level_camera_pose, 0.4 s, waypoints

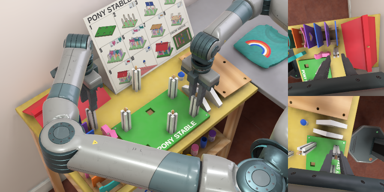R 179 1084 864, 0 100 0, 66 0 -75, 24. L -189 1035 812, 0 100 0, -67 0 74, 41. Base. Camera 1908, 0 78 63, 100 0 0
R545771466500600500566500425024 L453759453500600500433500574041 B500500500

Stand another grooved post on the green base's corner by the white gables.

R545772466500600499566500425001 L453769453
